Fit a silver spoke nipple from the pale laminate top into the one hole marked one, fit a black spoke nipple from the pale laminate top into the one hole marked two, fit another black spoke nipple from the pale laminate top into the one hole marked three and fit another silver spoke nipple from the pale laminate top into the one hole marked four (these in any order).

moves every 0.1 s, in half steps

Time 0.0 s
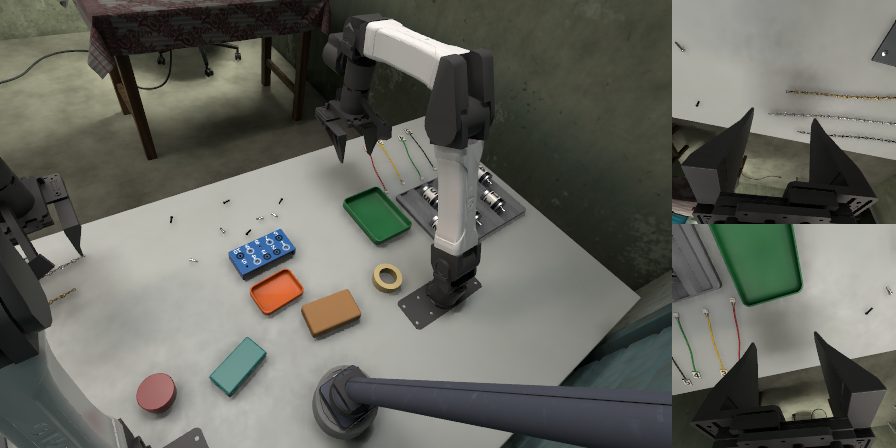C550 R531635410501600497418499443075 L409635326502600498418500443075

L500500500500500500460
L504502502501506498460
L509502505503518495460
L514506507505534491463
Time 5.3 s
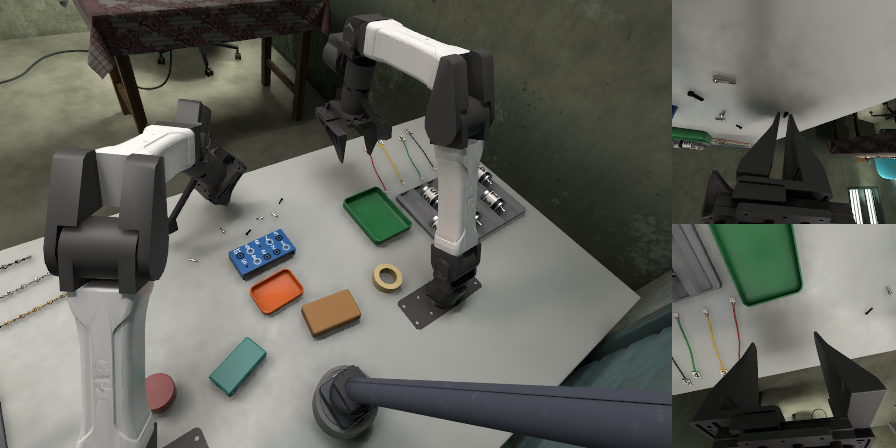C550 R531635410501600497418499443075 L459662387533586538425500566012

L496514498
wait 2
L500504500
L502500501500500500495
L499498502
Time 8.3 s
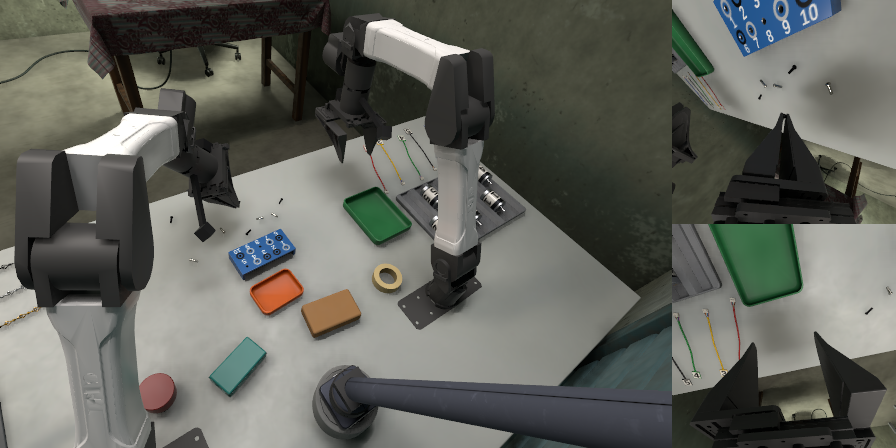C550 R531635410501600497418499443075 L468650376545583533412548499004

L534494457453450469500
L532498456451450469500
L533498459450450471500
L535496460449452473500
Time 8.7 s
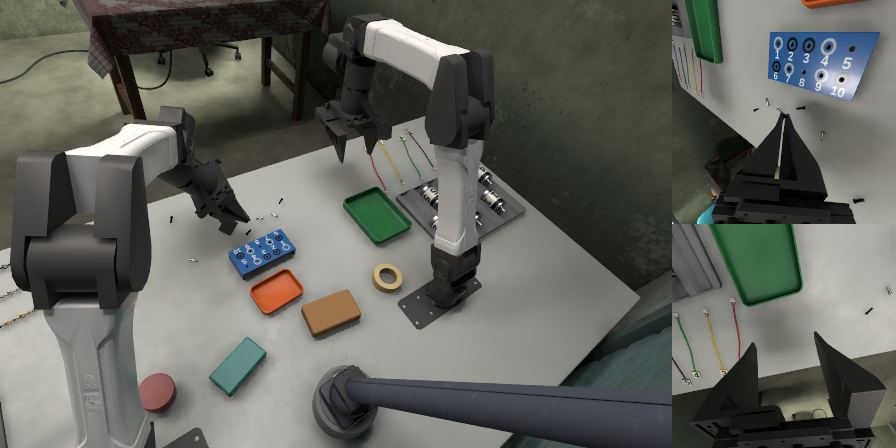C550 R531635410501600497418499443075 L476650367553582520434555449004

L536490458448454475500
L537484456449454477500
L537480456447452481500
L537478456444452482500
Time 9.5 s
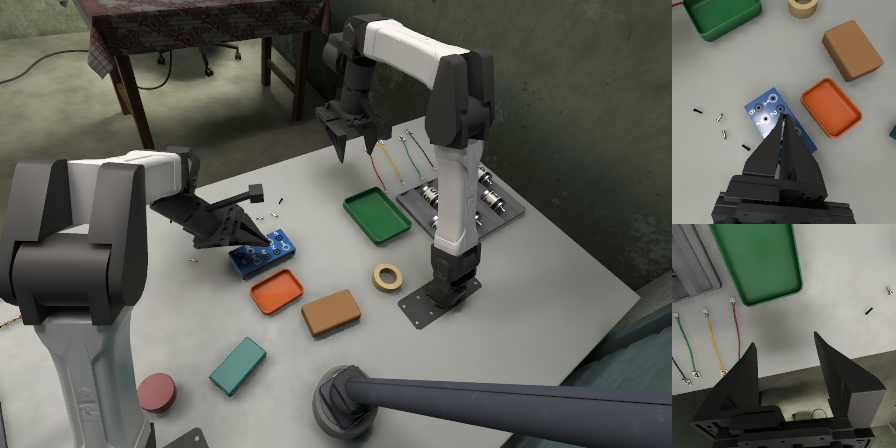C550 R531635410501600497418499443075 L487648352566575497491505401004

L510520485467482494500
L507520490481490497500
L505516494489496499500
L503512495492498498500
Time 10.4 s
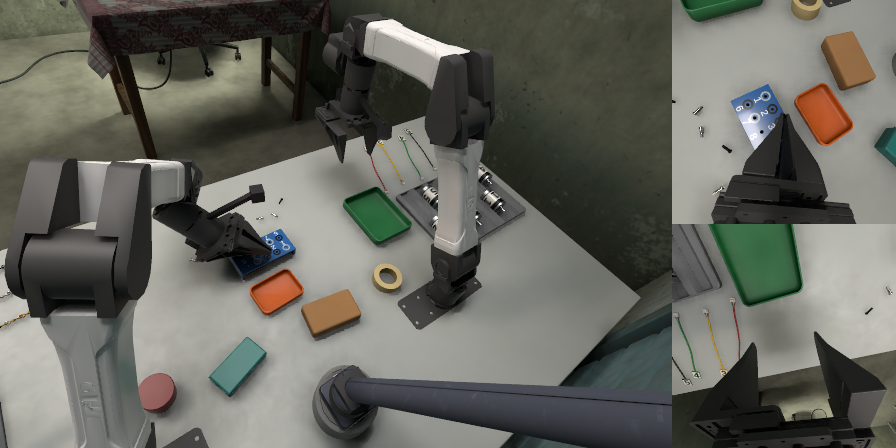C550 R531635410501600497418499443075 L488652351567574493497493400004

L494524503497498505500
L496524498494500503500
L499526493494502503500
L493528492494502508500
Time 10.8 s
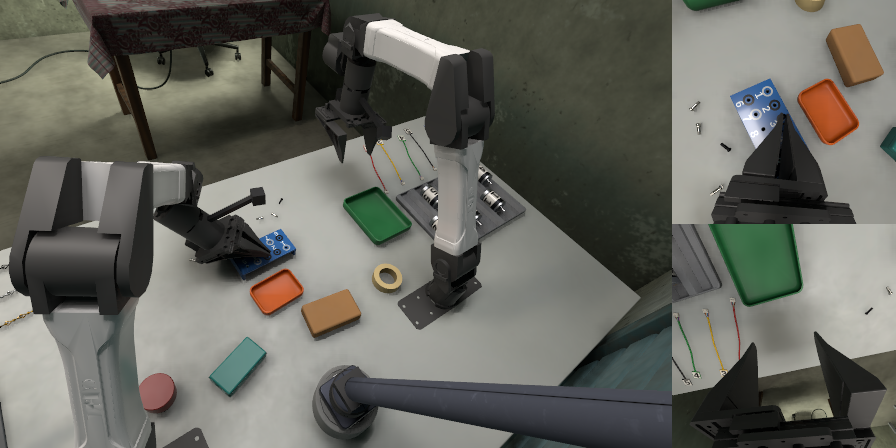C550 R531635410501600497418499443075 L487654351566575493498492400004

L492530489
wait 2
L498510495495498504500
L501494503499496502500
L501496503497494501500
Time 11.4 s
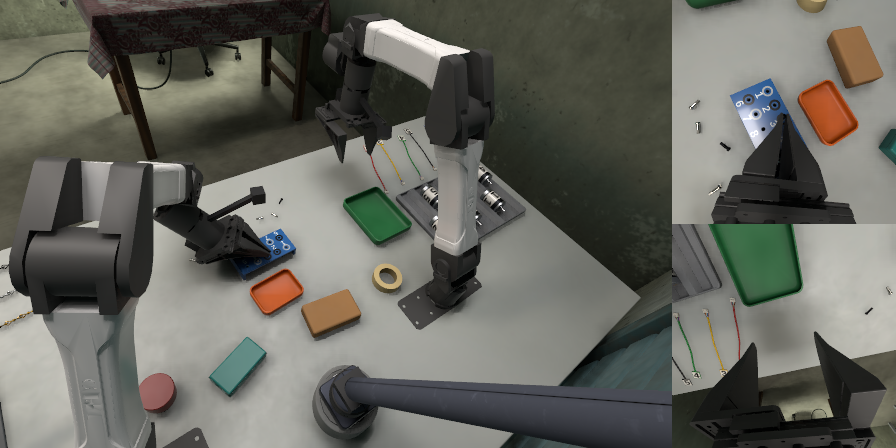C550 R531635410501600497418499443075 L487654351566575493500491400004

L499500502497496501500
L500506500496498503500
L498510499496500503500
L495520497497500505500
L495528493495502509500
L490530493
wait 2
L498516495497502505500
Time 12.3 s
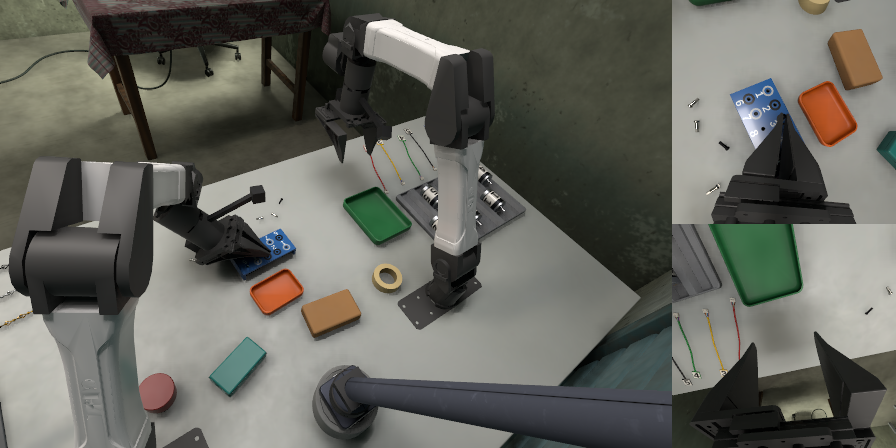C550 R531635410501600497418499443075 L487654351566575493502489401004

L499504497499500502510
L496504498500500500509
L500504500
hold
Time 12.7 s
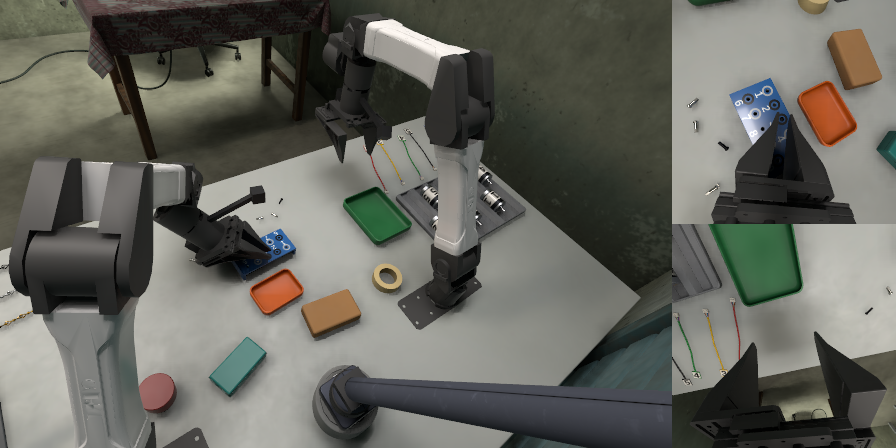C550 R531635410501600497418499443075 L487654351566574492501488401013

L497502501
L497502501
hold
hold
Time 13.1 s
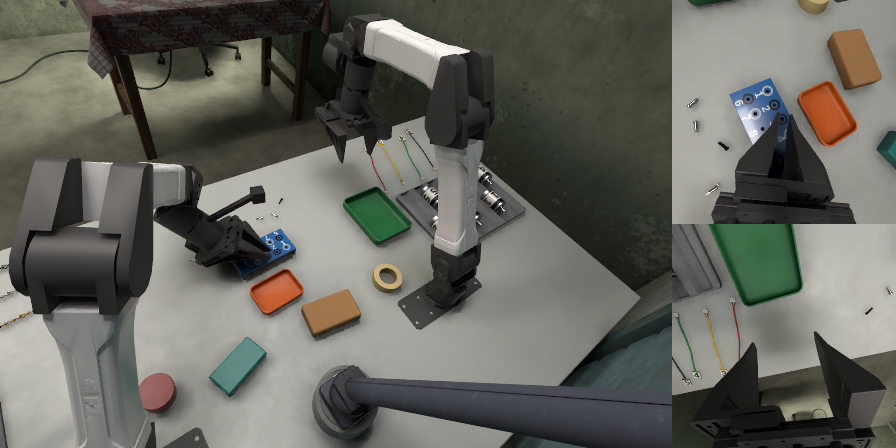C550 R531635410501600497418499443075 L487654351566574493502489401013

L500494500510506503500
L502488501522514505500
L499478506538524509500
L495474509550534513500
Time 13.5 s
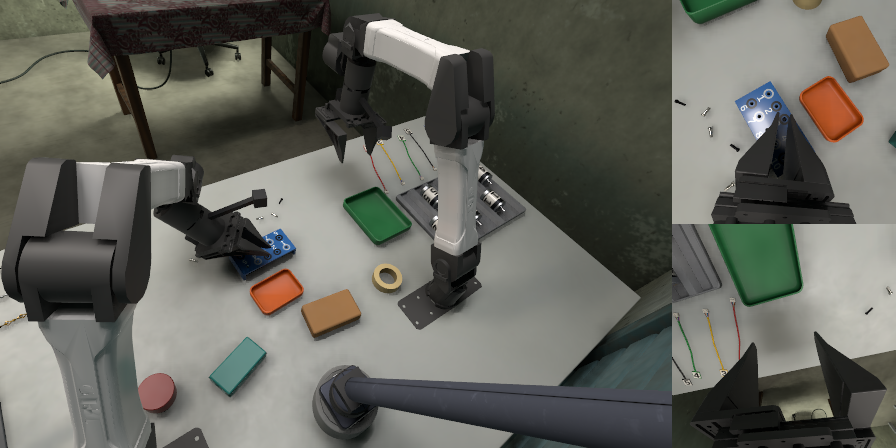C550 R531635410501600497418499443075 L487652352563578499490506401013

L490478515559542517500
L485486524561546521500
L483498527560548523500
L483504527559550526500
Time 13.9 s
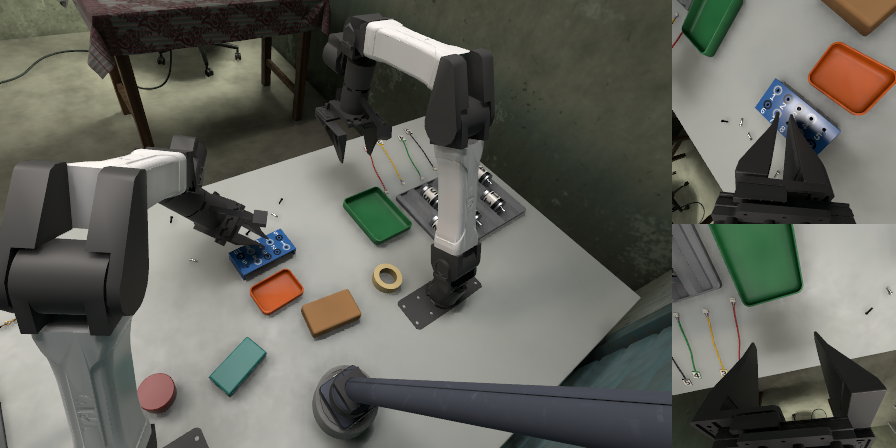C550 R531635410501600497418499443075 L484651356554583512459539418013

L483508523556552527500
L483504520555552529500
L482498522554552531500
L483492525553552532500
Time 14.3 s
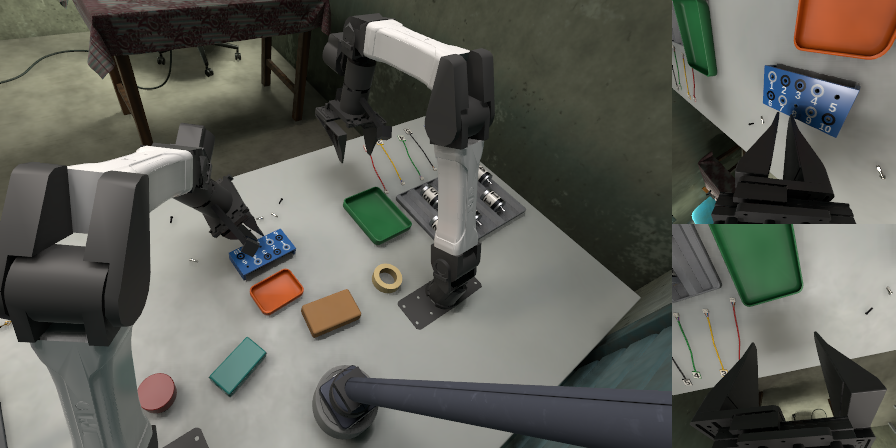C550 R531635410501600497418499443075 L481652360544586526426551456013

L484492526550552533500
L483494525548552534500
L483496523544552537500
L481498524542552540500
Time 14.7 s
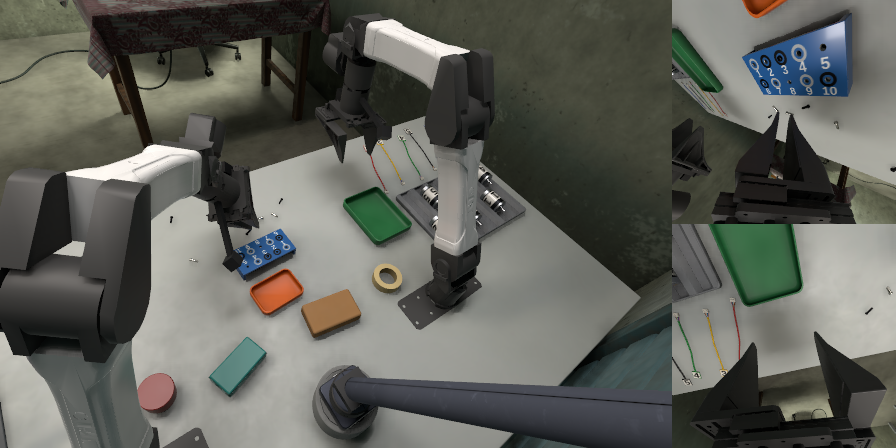C550 R531635410501600497418499443075 L478651364537585537409542495013

L483502525541552542500
L483510525538552543500
L486524518527550539500
L487534511517542536500
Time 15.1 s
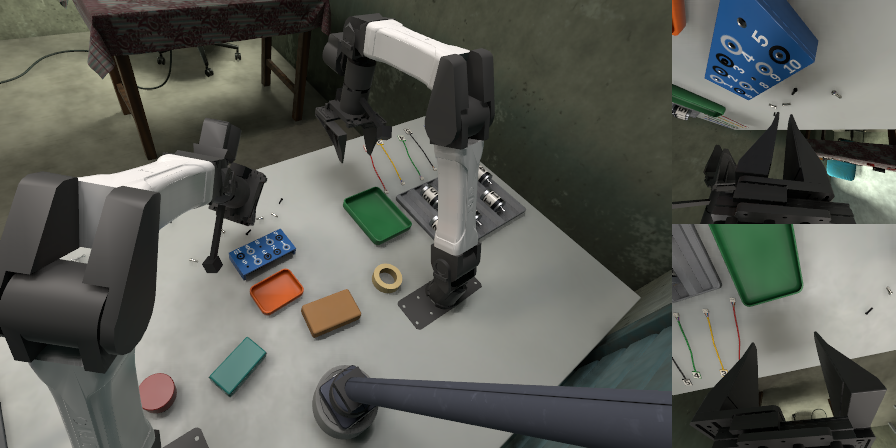C550 R531635410501600497418499443075 L475654369528584547408509539013

L492534507509528525500
L496530500501516514500
L497522496
L498516495
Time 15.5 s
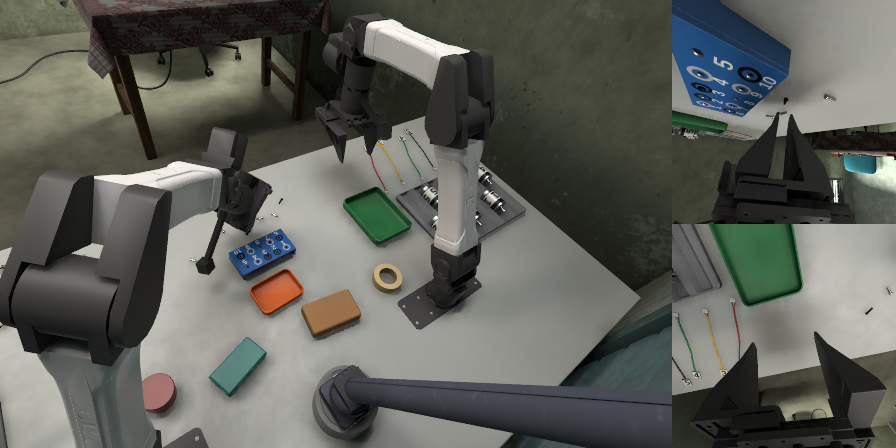C550 R531635410501600497418499443075 L474658369525585546412500548013

hold
hold
L500508500
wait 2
L499512497496502503500
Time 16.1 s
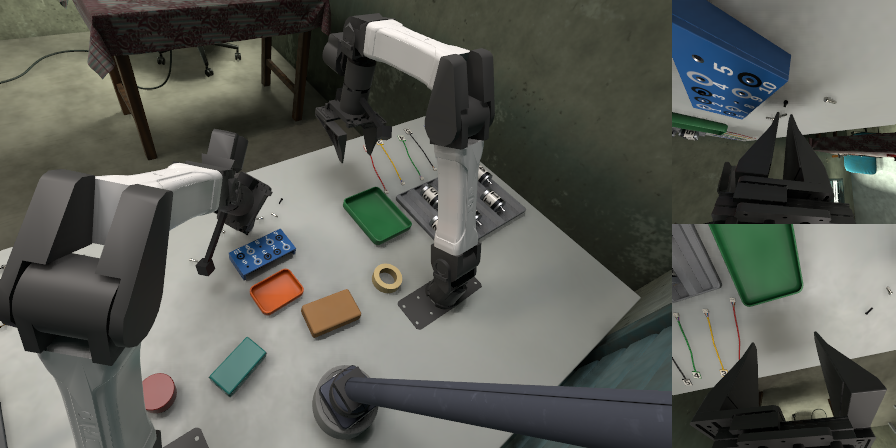C550 R531635410501600497418499443075 L474659369525585546412500548013

L498518495495504502500
L497522492495504502500
L501518494496504503500
L502516496496502503500
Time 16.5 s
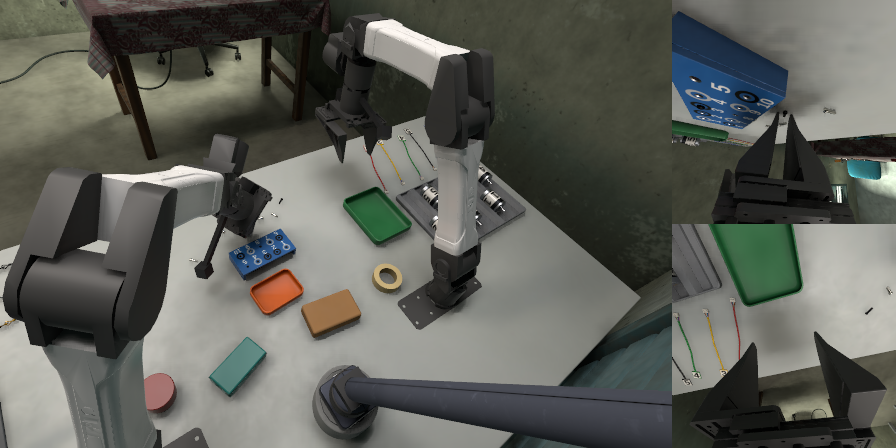C550 R531635410501600497418499443075 L474662368525587543413500550013

L499516497
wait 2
L500506500
L499500502500500500493
hold
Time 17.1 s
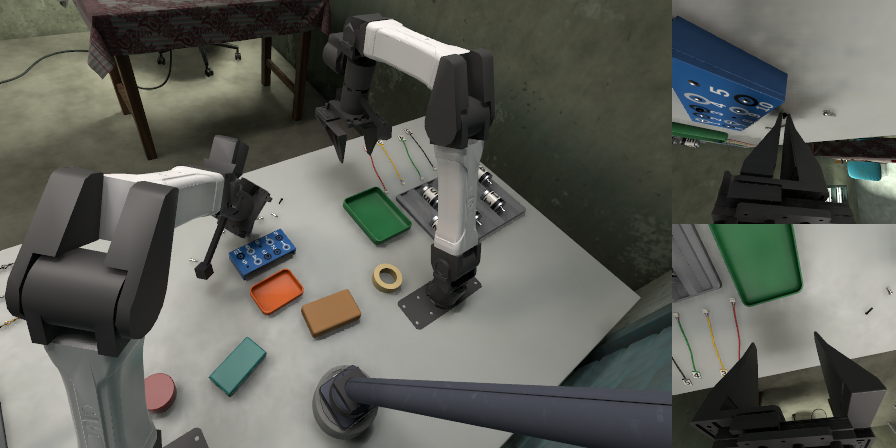C550 R531635410501600497418499443075 L473662368525587543413501549007

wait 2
L501498503502500501500
L502482505504500500500
L500466509509500500500
L499460511512500499500
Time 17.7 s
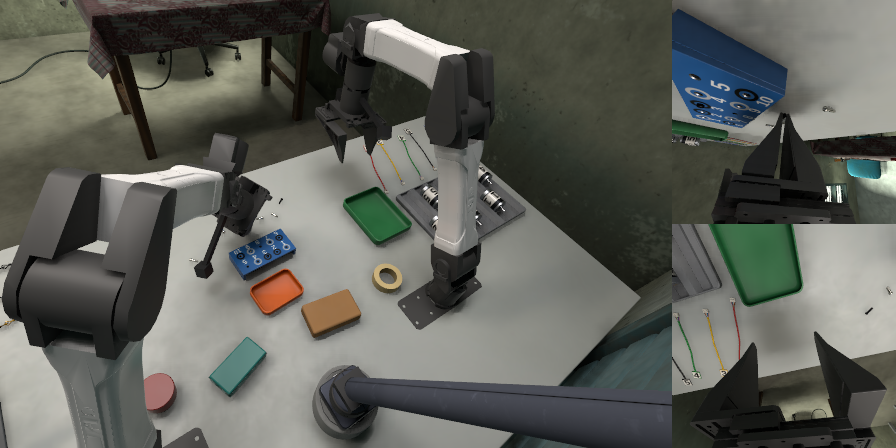C550 R531635410501600497418499443075 L473660368525586544413500549005

L500464509510500498500
L503478506
hold
hold
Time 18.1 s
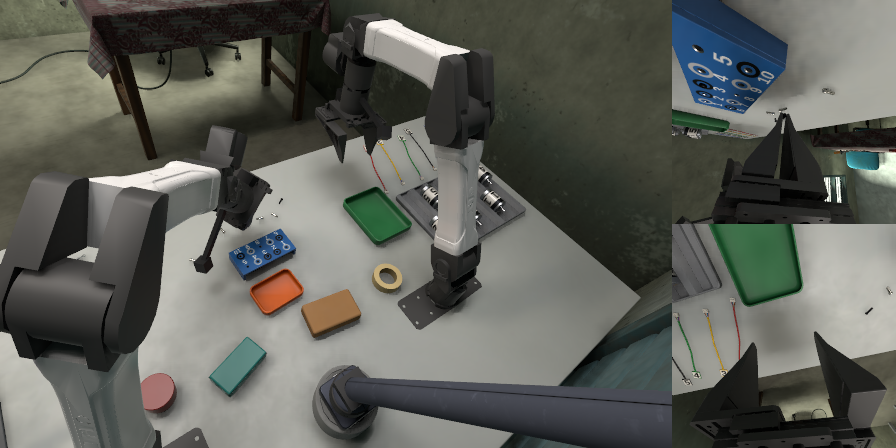C550 R531635410501600497418499443075 L473657369525584547413498549005

L501482503499492493500
L502474501494484486500
L508468497486472475500
L513468493478462468500
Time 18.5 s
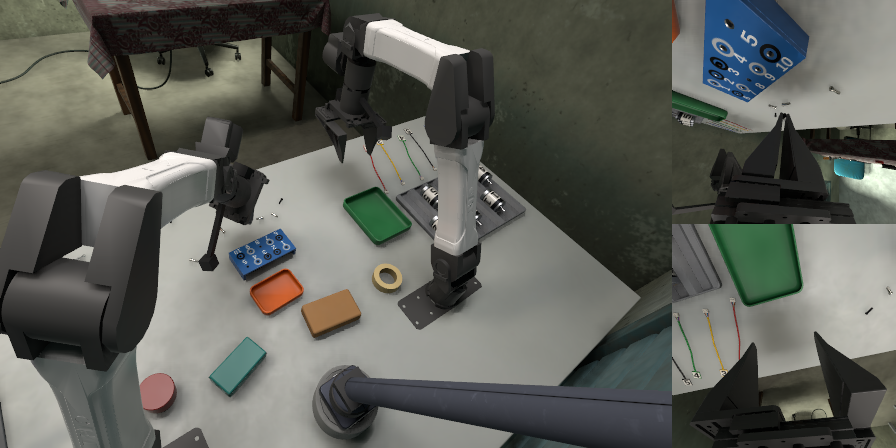C550 R531635410501600497418499443075 L474654369528584546409509540005

L516474490468454465500
L519484485462452464500
L521496482458452464500
L523502478455452465500
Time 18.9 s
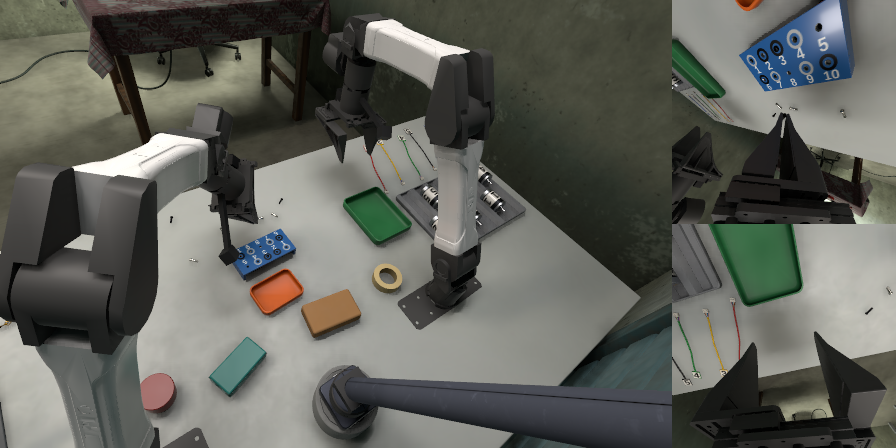C550 R531635410501600497418499443075 L478650366535587536407536505005

L524502481451452468500
L523498483451452469500
L524498485450454474500
L524500485450454476500
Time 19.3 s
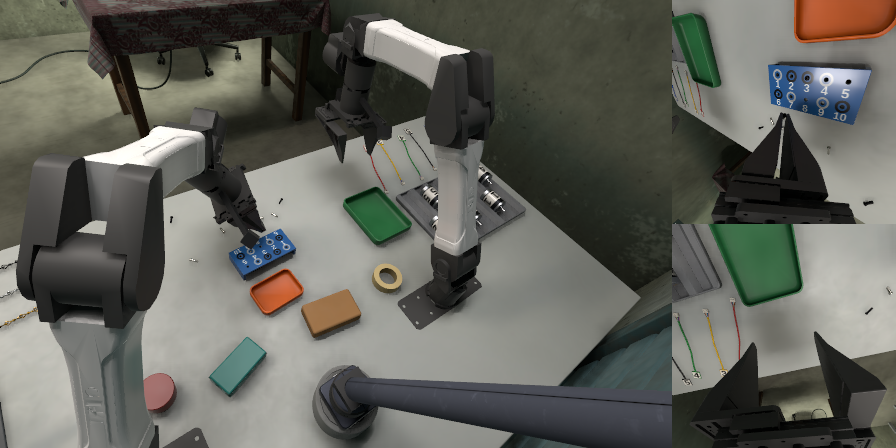C550 R531635410501600497418499443075 L483650362545588516423547457005

L523500487447452477500
L521496486445452480500
L521494486446454483500
L524490485445454485500
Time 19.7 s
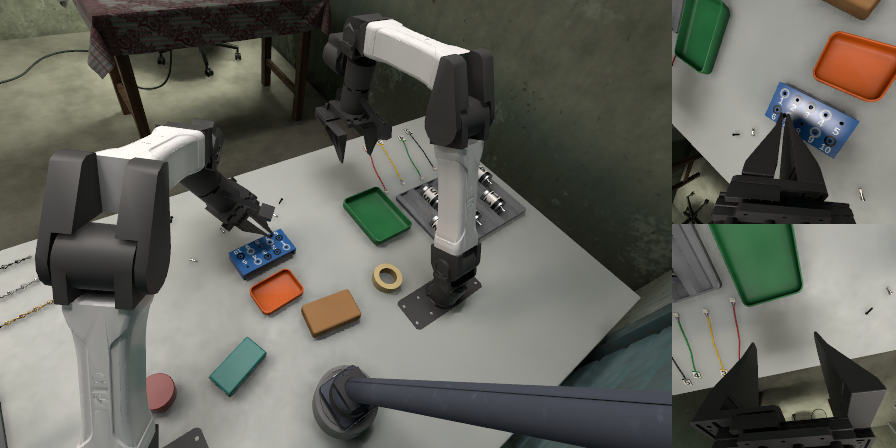C550 R531635410501600497418499443075 L487649358553585500449532420005

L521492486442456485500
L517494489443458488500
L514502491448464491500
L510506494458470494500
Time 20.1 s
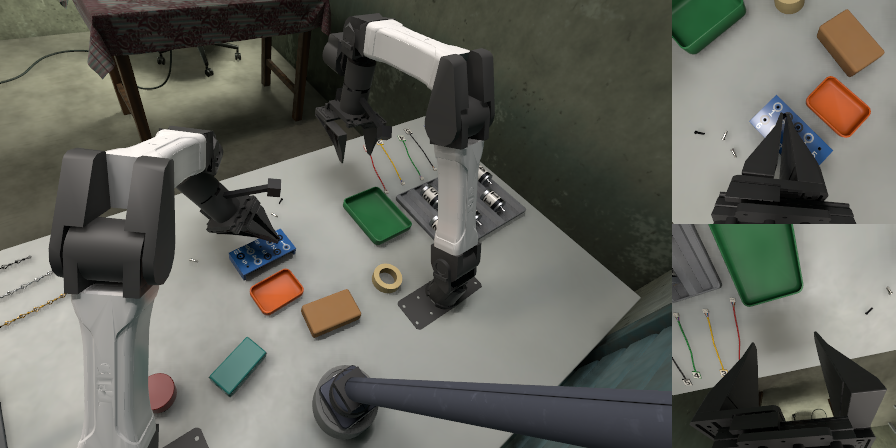C550 R531635410501600497418499443075 L490648356560579486471505404005

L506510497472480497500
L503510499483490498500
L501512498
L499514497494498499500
